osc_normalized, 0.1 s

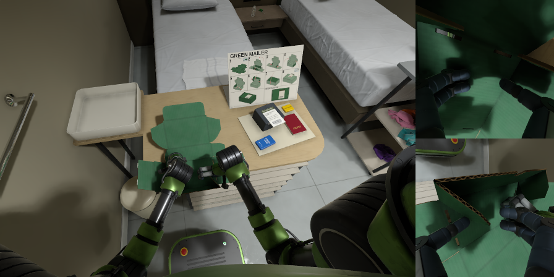R 402 -59 49, 12 60 -79, -6 80 60, 47, tips 0 -33 130, 12 31 131, -12 31 131. L 470 57 5, 13 0 -99, 96 24 12, 45, tips 0 32 130, 12 -30 129, -12 -30 130. Base. Head -10 58. Camera 98 -12 864, 52 -9 -85, -17 -98 0

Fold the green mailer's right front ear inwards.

[-0.044, 0.040, -0.022, 0.005, 0.016, 0.059, 0.27, 0.000, 0.000, 0.000, 0.000, 0.000, 0.000, 0.000, 0.000, 0.000, 0.000, 0.000, 0.000, 0.000, 0.000, 0.000, 0.21, 0.000, 0.000, 0.000, 0.000, 0.000, 0.000, 0.000, -0.002, 0.008, 0.000, 0.000, 0.000, 0.000, 0.000]
